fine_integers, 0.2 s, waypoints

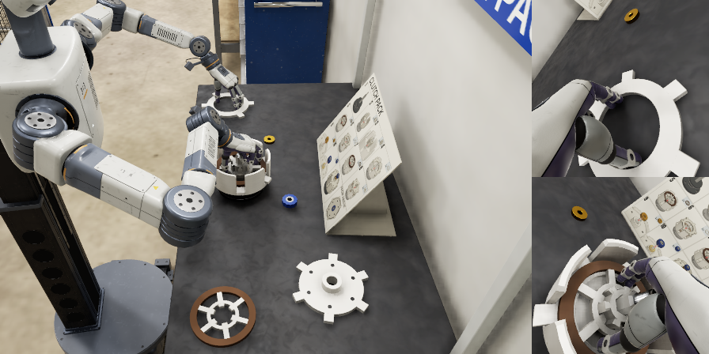R 500 -34 83, 1 -1 -100, 93 38 0, 82, tips 14 -2 124, 23 95 125, 6 94 125, -10 42 58, -22 41 52. L 503 411 16, 1 0 -100, -79 61 -1, 77, tips 14 -7 127, 23 -99 126, 7 -99 126, -10 -40 66, -22 -39 60. Base. Camera 397 -1022 939, 13 73 -67, 99 -17 1
49973,-3445,8334,17512,25975,-48,8174,1420,-245,12420,2330,9451,12527,642,9408,12533,-996,4196,5759,-2196,4101,5238,50260,41075,1559,-13761,28121,-144,7705,1427,-701,12667,2318,-9944,12628,693,-9867,12636,-994,-4018,6595,-2166,-3936,5966,0,0,0

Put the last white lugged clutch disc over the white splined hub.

49992,-3427,8320,17515,25974,-66,8334,1523,-233,12422,2322,9642,12516,638,9623,12522,-997,4111,6295,-2147,4011,5670,50037,41278,1459,-13765,28171,-94,9600,1685,3802,10868,2518,-12091,11680,494,-12576,11934,-984,-4033,6630,-2057,-3936,5898,1,13,-1
